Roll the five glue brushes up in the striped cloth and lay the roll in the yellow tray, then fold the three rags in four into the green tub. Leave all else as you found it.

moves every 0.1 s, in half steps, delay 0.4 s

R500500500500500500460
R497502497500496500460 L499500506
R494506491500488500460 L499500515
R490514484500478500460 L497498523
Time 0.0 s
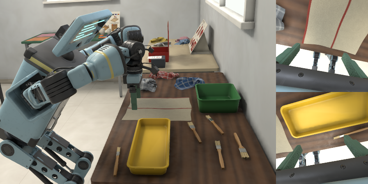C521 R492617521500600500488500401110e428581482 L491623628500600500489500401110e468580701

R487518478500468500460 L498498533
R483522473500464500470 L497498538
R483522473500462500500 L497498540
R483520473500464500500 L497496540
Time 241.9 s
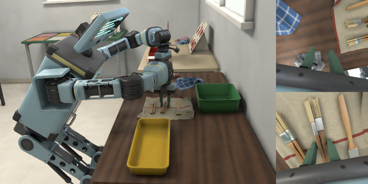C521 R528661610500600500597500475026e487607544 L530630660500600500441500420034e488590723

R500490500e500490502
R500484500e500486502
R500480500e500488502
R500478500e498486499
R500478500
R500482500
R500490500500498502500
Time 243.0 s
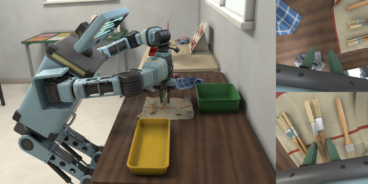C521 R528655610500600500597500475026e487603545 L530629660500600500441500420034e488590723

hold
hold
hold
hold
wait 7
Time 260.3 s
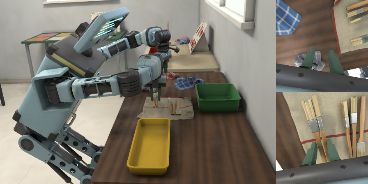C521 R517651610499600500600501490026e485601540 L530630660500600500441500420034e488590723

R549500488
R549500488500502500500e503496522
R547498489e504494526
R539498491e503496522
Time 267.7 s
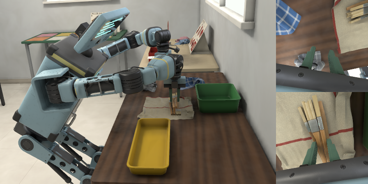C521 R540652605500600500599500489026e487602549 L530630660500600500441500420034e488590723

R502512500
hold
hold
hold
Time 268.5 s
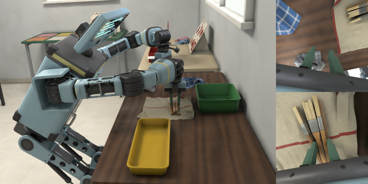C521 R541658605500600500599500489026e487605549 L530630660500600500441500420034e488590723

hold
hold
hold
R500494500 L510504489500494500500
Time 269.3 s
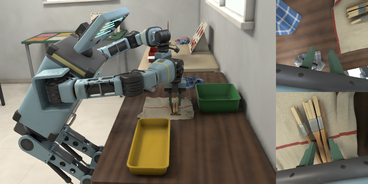C521 R541658605500600500599500489036e487605550 L530630660500600500441500419034e488590723

R503474495501502498500 L549522445500470500500
R506478490501504498500 L544524451500472498500e520500438
R509484486500508500500 L537522458500476498500e514500447
R509490488500520502500 L526514471500484498500e510504463
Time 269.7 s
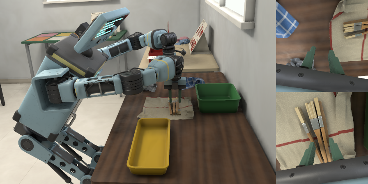C521 R541653605500600500599500489036e487603550 L538633650499600500456500410034e493591714

R508496492500530500500 L515512484
R506498492500534500500 L510508489500496498500
R506496490500536500500 L508506490
R507498488500536500500e500492498 L508506490500498500500
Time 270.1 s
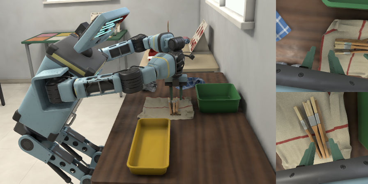C521 R542648603500600500599500484036e487601549 L547638640499600500474500403034e498591701

R509500488500536500500 L508508490500498500500
R509498488500536500500 L508508490500496500500
R509500486500536500500 L508508492
R511500485500534500500 L508508490500498500500
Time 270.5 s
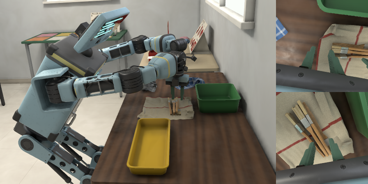C521 R543648601500600500591500459036e487600549 L549639638500600500477500403034e499593697

R511500485500534502500 L508508490500496500500
R511500487500534502500 L508508490
R511502487500536500500 L508510492500496500500
R511502485500536500500 L508510492
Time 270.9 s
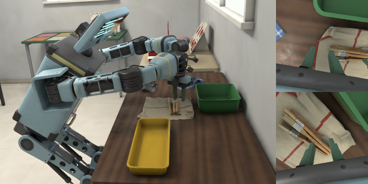C521 R546648598501600500577500436036e487599548 L551641636500600500480500402034e499593693

R510500483500536500500 L508508492500498500500
R511500485500534500500e500496500 L508508490500496500500
R511502485500534500500e500490502 L508508490
R509500486500534500500e502496501 L508508490500498500500
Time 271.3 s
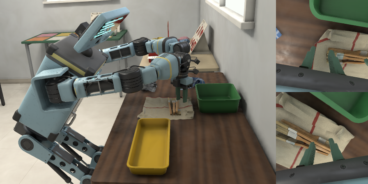C521 R548648595500600500557500418036e487600548 L553643634500600500482500402034e500595690

R511500485500536500500 L508508492500496500500
R511502485500536500500 L506512490
R511500485500536500500 L508510490500498498500
R511502485500534500500 L508508492500496498500
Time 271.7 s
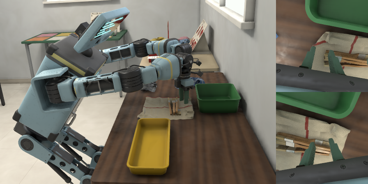C521 R550648591500600500534500406036e487599548 L555645632500600500484500401034e501596687

R511502485500534500500 L506508492500496500500
R510500489500528500500 L506508492
R506500492500520500500 L505504495
hold
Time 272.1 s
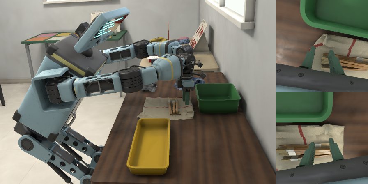C521 R553648588500600500507500400036e487600548 L556647630500600500486500401034e501597684

L500500498
R500500500500500500500
hold
R500502500 L500502500500498500500
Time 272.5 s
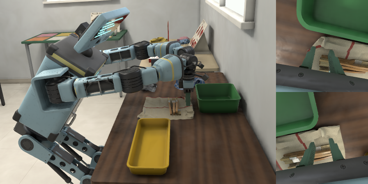C521 R554648586500600500488500401036e487600549 L558648628500600500488500401034e501598681

R501508498 L502508500
R505516495 L506516499
R508526492 L508526498
R508534492 L508534498
R507538494 L506536499
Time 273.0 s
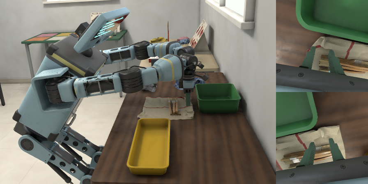C521 R554648586500600500488500401036e487600549 L558648628500600500488500401034e501598681

R503538497e502512501 L502536500
R502532500 L500530500
R500522500 L502520500
L500512500
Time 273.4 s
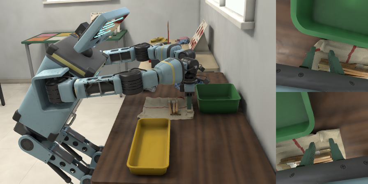C521 R556654584500600500488500401036e487603549 L559653628500600500489500401034e502601680

hold
R500500500
hold
R500500500500500500493 L500500500502500500493
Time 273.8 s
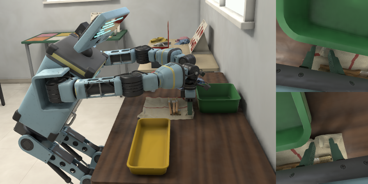C521 R556660584500600500488500401036e487606549 L559660628500600500489500401034e502605679

hold
R500500500500500500493 L500500500500500500500
L500500500500500500493
R500500500500500500493 L500500500
L500500500500500500493
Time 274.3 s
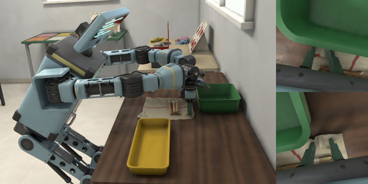C521 R556661584500600500488500401029e487606549 L559660628500600500489500401032e502605679

R500500500500500500494
L500500500500500500495
R500500500500500500497
L500500500500500500497
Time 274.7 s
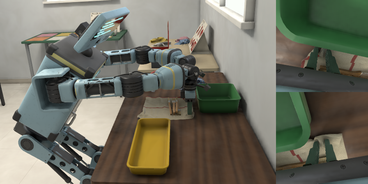C521 R556661584500600500488500401015e487606549 L559660628500600501489501401020e502605679

R500500500500500500497
hold
hold
L500502502500500500497
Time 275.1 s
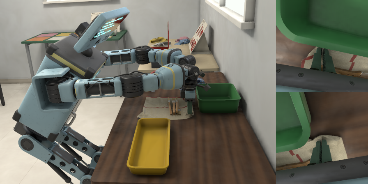C521 R556661584500600500488500401003e487606549 L559660628500600500489500401006e502605679

hold
R500500498498500500504
L500502502500500500504
hold
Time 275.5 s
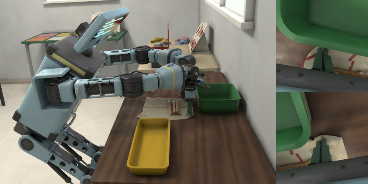C521 R556661584500600500488501401002e487606549 L559660627500600500489500401002e502605679

hold
hold
hold
R500494500 L500494500
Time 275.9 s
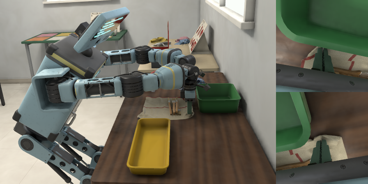C521 R556661584500600500488500401002e487606549 L559660627500600500489500401002e502605680

R500486500 L498486500
R496474501 L496476499
R494468501500500502500 L492468500
R488466503 L488466501e498472509
R484470504 L484468502e499474513
R482470502 L482472500
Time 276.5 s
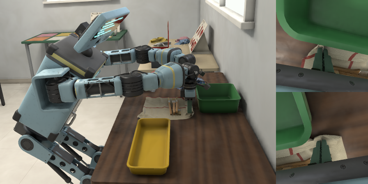C521 R556659584500600500488500401002e487605549 L559658627500600500489500401002e502604680

R478472501 L480474501
R476472504 L478472503
R478476503 L476474504
R482480502 L482478502
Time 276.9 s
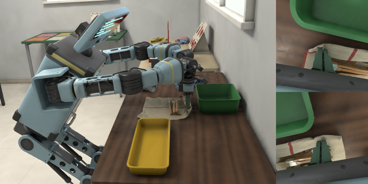C521 R553652585500600500488500401002e487602547 L556651628500600500489500401002e501599682

R488486501 L488486501
R494492499500500500500 L494494499
L498498500
R500500500
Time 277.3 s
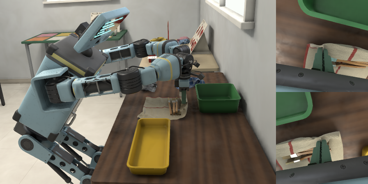C521 R549646585500600500488500401002e486599542 L551646628500600500489500401002e501596686

hold
hold
R494502499 L492500502
R484502502 L484500502
R476502504e493494477 L474502504
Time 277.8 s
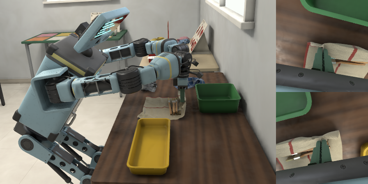C521 R547645586500600500488500401002e485598541 L550644628500600500489500401002e501595687

R470502505 L466502504500502500500
R468506503 L464504504
R468508503 L466508504
R468514503 L468514505
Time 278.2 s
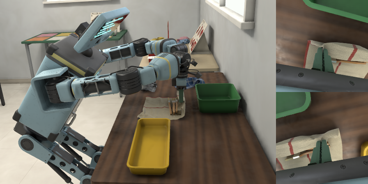C521 R545645586500600500488500401002e485598539 L548644628500600500489500401002e500595689

R470516505 L468518505e498498519
R472520505 L470520505
R472524505 L472522503
R474526502 L474526504
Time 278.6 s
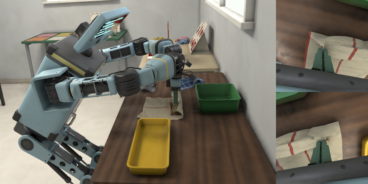C521 R538646587500600500488500401002e484598534 L540646629500600500488500401002e500595695

R478526501 L476528504
R482528502 L480530503
R484530502 L486530501
R488526501e498508492 L490526500
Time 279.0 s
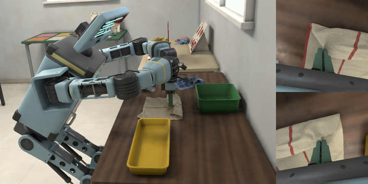C521 R532651588500600500488500401002e483600529 L534650630500600500488500401002e499596699

R494520501e499502496 L490522502e500506502
R498510500 L492522502
L499522502
R502502500
